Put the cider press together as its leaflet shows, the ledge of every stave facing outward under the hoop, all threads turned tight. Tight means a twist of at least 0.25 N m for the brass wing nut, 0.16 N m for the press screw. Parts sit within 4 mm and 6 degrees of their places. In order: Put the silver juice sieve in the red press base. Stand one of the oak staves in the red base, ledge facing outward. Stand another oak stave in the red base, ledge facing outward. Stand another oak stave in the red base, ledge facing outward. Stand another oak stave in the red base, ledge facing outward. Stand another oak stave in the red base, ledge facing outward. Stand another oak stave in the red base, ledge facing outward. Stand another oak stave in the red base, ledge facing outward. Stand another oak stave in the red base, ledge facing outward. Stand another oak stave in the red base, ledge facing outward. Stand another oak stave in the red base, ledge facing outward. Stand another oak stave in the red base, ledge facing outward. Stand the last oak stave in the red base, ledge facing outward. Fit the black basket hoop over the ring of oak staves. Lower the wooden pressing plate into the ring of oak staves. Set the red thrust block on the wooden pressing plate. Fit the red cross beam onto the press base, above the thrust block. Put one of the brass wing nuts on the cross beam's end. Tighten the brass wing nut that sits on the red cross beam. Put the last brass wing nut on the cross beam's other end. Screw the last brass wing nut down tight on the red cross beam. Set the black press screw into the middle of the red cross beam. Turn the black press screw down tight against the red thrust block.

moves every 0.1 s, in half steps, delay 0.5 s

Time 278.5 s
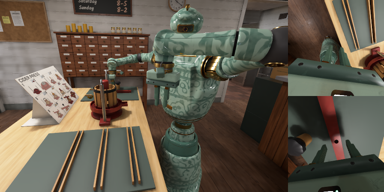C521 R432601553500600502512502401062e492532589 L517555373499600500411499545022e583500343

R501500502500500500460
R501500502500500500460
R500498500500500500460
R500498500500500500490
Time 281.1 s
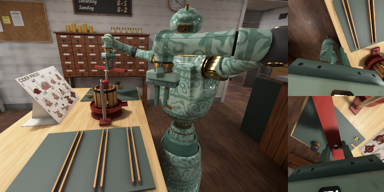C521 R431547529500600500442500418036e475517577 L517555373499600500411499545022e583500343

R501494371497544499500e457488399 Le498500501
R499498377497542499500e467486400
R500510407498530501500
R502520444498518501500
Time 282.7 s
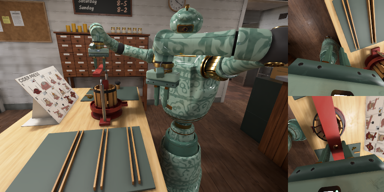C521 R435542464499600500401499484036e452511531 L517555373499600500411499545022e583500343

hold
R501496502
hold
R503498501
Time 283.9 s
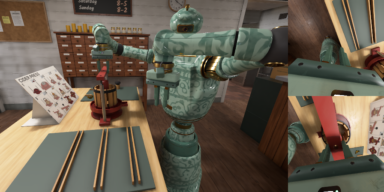C521 R441545457499600500401499484036e451512525 L517555373499600500411499545022e583500343

R503506501
R503506501
R501506502
R501506502
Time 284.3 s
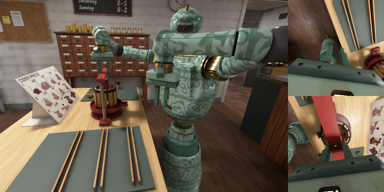C521 R441547457499600500401499484036e451514525 L517555373499600500411499545022e583500343

R501506502
R502506499
R502506499
hold
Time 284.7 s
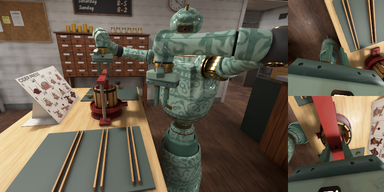C521 R441550457499600500401499484036e451516526 L517555373499600500411499545022e583500343

R501502502
hold
R501496502
hold
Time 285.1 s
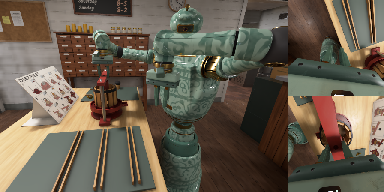C521 R441551457499600500401499484036e450517526 L517555373499600500411499545022e583500343

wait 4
R501500502500500500518
hold
hold
hold
R500486500
R501456502
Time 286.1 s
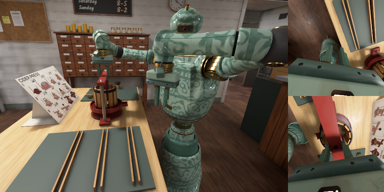C521 R441551457499600500401499484036e450517526 L517555373499600500411499545022e583500343

R496436517500494500500
R481444552500476500500
R466464588500460500492
R458484608500452500500
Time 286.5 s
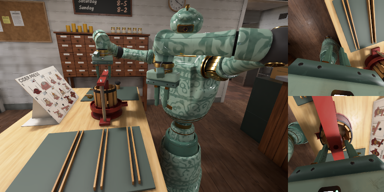C521 R441551457499600500401499484054e451516526 L517555373499600500411499545022e583500343

R455496615501450502500
R455498615503448501500
R455498615503448501500
R453498616501448502500
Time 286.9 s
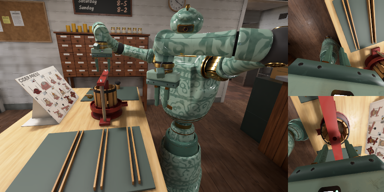C521 R438540465499600500404499472054e453508534 L517555372499600500411499545022e583500343

R453500616501448502500
R453502616503448501500
R455508615503448501500
R455524612503446501500
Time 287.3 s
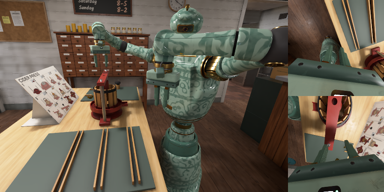C521 R428538490500600500422500437046e460507553 L517555373499600500411499545022e583500343

R459546602501444502500
R463570590501444502500
R467588578503444501500
R471600569503446501500
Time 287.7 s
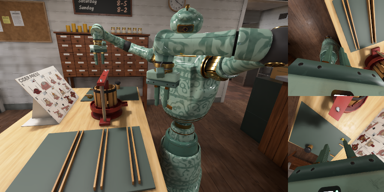C521 R417539515500600500453500412046e467508565 L517555373499600500411499545022e583500343

R473604565501448502500
R474604564501448502500
R473604562501448502500
R473604562501450502500
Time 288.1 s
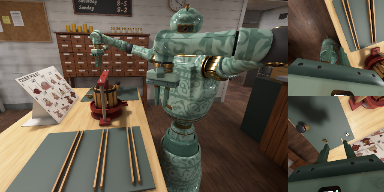C521 R409551537500600500494500400046e470514572 L517555373499600500411499545022e583500343

R478598555501454502500
R483582537501468502500
R491558520499484503500
R497528507499494503500
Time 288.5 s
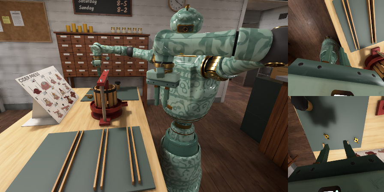C521 R403574551501600501534501406046e471521574 L517555373499600500411499545022e583500343

hold
hold
R498524501
R499548503
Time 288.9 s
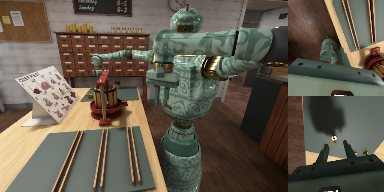C521 R399593561502600501560500420046e469525572 L517555373499600500411499545022e583500343

R501554502
R500546500
R500526500
R500508500
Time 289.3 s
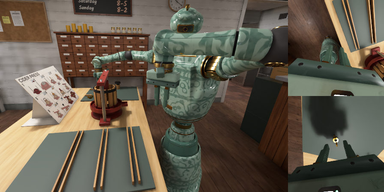C521 R399596562500600501561501421046e469526571 L517555373499600500411499545022e583500343

hold
R501498502501500502460
R501498502500500500460
R502498499500500500475
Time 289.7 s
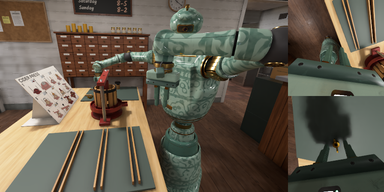C521 R399607562501600501561500421046e467529569 L517555373499600500411499545022e583500343

hold
hold
hold
hold
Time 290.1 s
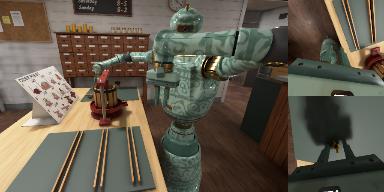C521 R399607562500600501561501421021e467529569 L517555373499600500411499545022e583500343

hold
R502464499
R503426498
R512400485
R521388470e517466522
R525382460
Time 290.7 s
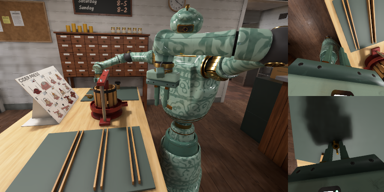C521 R399608562500600502561501421021e467529569 L517555373499600500411499545022e583500343

R525380458
R527382457
R527380454
R528380451499498498500
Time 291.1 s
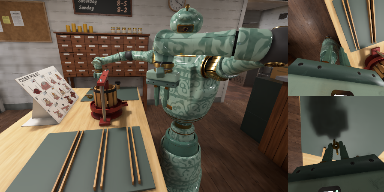C521 R400591559499600501561502421021e472523574 L517555373499600500411499545022e583500343

R532386446
R543406430
R553428412
R558454398
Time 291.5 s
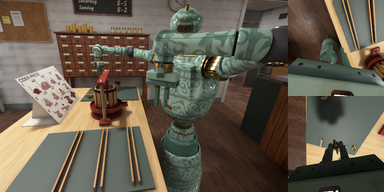C521 R406565550499600502561502420021e473518576 L517555373499600500411499545022e583500343

R563478391e484480475
R565492387e482482471
R566498389
R568500387
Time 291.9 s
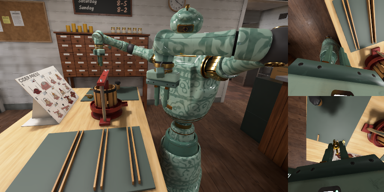C521 R413542536499600501561502421021e471511572 L517555373499600500411499545022e583500343

R563502391500500500500
R549512417
R531524449
R516518478
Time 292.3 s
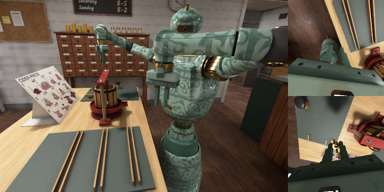C521 R427538513499600502561502421021e467507566 L517555373499600500411499545022e583500343

hold
R502500499
hold
hold
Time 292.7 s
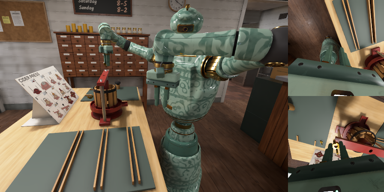C521 R438540492498600502561503421021e462506557 L517555373499600500411499545022e583500343

hold
hold
hold
R500500500
hold
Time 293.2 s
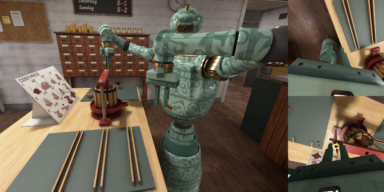C521 R439542491499600501561502421021e461506556 L517555373499600500411499545022e583500343

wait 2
R498498501
R494498502
R491500501
R490500499499500498500
R490500499
R490500499
R492500498
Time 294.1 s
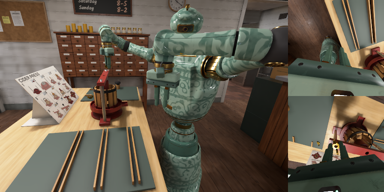C521 R439542491499600501561502421021e461506556 L517555373499600500411499545022e583500343

R494502499
R497508499
R500510500
R503508501
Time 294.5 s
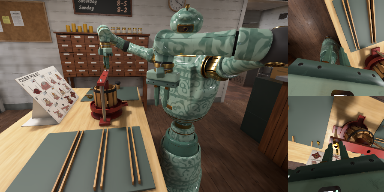C521 R436542490500600501561501421021e461506556 L517555373499600500411499545022e583500343

R503508501
R500510500
hold
R500498500
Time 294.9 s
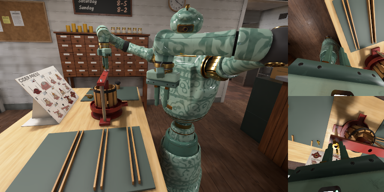C521 R435543490500600501561501421021e460507555 L517555373499600500411499545022e583500343

hold
hold
hold
hold
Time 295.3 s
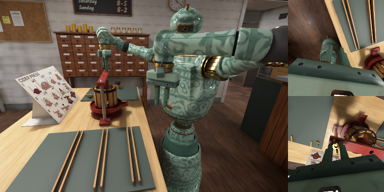C521 R435545490500600501561501421021e460508556 L517555373499600500411499545022e583500343

hold
R500500500
R500500500500508500500
R500500500502544499500
R500500500502582499500
R500502500500600500500
R500502500500602500500
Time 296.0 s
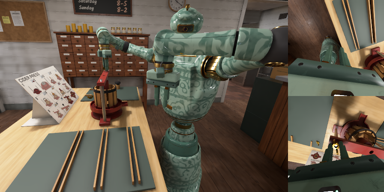C521 R435545490500600501561501421021e460508556 L517555373499600500411499545022e583500343

R500502500500602500500
R500502500500602500500
R500502500502604499500
R500502500502596499537
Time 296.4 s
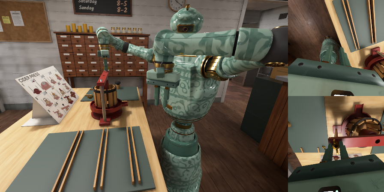C521 R435545490501600501503501400021e460510555 L517555373499600500411499545022e583500343

R500502500499558498500
R500500500499520498500
hold
hold
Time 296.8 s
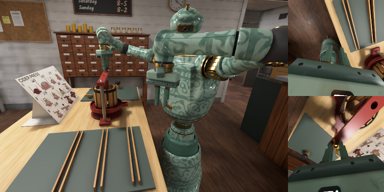C521 R435545490501600501439501421021e459512554 L517555373499600500411499545022e583500343

R500490500501500502500
R499482498502500503500
R493484493
R488492489
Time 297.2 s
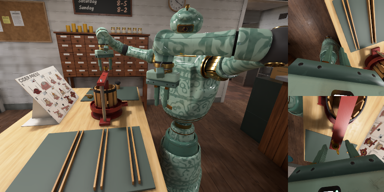C521 R435545490502600500420501439058e459514554 L517555373499600500411499545022e583500343

R490498492
hold
hold
R503498501
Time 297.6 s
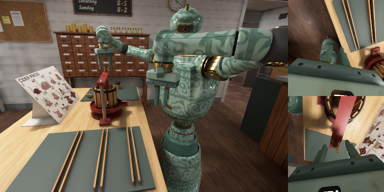C521 R434543489500600501420501439058e458512553 L517555373499600500411499545022e583500343

hold
hold
R510500475500488500500
R518500450500476500500
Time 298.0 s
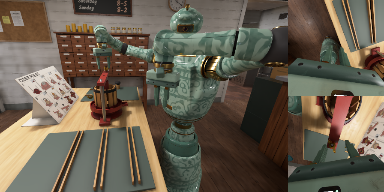C521 R433542488500600501421501439058e458511552 L517555373499600500411499545022e583500343

R505498445500474500500
R485498455500474500500
R469500477498474501500
R459500495498474501500
R459500517498474501500
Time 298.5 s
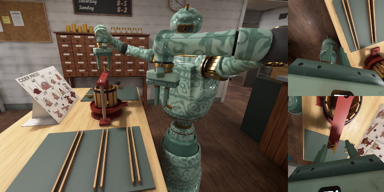C521 R434542484500600501425501434058e456511547 L517555373499600500411499545022e583500343

R466500536500474500500
R481500545500474500500
R501498547498474501500
R525498539498474501500
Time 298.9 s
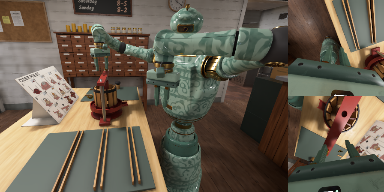C521 R430542477500600501439501421058e454509541 L517555373499600500411499545022e583500343

R545498526500474500500
R558500505502474499500
R562500486502474499500
R556500469502474499500
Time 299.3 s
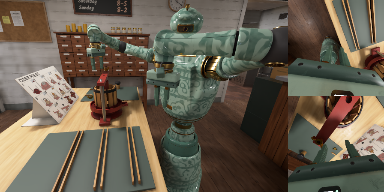C521 R425543484501600501456501410058e457508547 L517555373499600500411499545022e583500343

R544498457500474500500
R521498455500474500500
R499500458499474498500
R475500469499474498500
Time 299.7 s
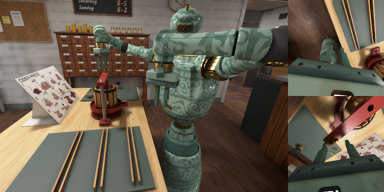C521 R436543487500600501478501403058e459509552 L517555373499600500411499545022e583500343

R459500484500474500500
R452500502498474501500
R454500520498474501500
R471500536500474500500
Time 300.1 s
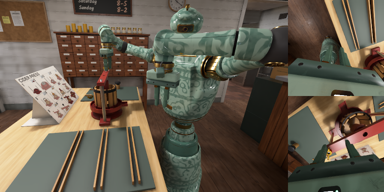C521 R441543479500600501496501400058e456508545 L517555373499600500411499545022e583500343

R490498544500474500500
R515498545498474501500
R537500543500474500500
R556500531500474500500
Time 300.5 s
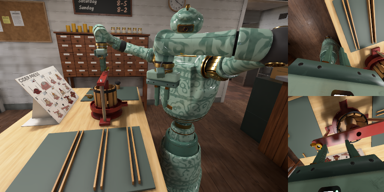C521 R433543477500600501516501401058e456506543 L517555373499600500411499545022e583500343

R565500516500474500500
R562498496502474499500
R549498480502474499500
R529500467502474499500
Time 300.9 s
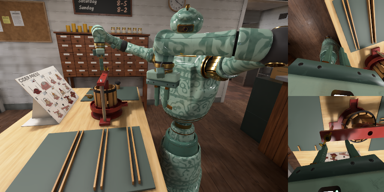C521 R432543486500600500535500407058e459507552 L517555373499600500411499545022e583500343

R509500459500474500500
R484498460500474500500
R463498469499474498500
R454500484497474499500
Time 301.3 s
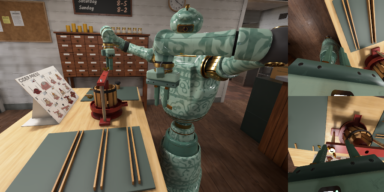C521 R445543487500600501554501416059e460507555 L517555373499600500411499545022e583500343

R453500501498474501500
R463500524499474503500
R477500541499474503500
R499500553500474500500
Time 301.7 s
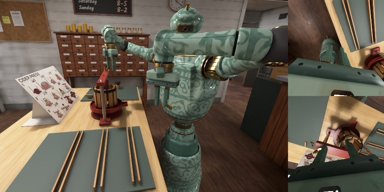C521 R445543479500600502570501428058e458505547 L517555373499600500411499545022e583500343

R521500558500474500500
R539500553500474500500
R550500541500474500500
R551498520502476499500
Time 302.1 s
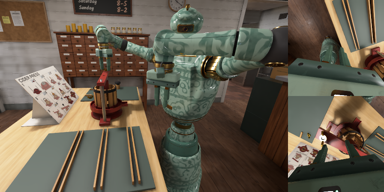C521 R436543481500600501583501444058e459504549 L517555373499600500411499545022e583500343

R546498497502476499500
R533498474502474499500
R519500459502474499500
R497500454499474498500
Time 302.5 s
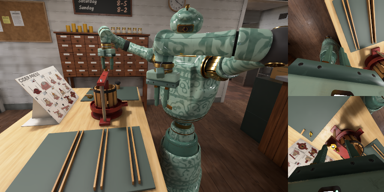C521 R441543493500600500592500462058e464507561 L517555373499600500411499545022e583500343

R479500456499474498500
R464498471500474500500
R456498488498474501500
R456500514498472501500
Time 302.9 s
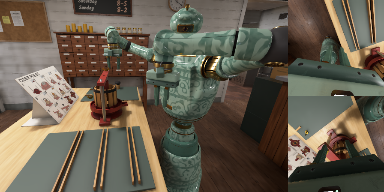C521 R449543491500600501598501481058e462505558 L517555373499600500411499545022e583500343

R464500537498472501500
R481500555498474501500
R496498560500478500500
R502494539500486500500
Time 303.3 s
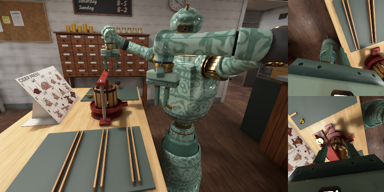C521 R444543483501600502600499500058e460503551 L517555373499600500411499545022e583500343

R503488512
R501482494
R497478488
R488486481
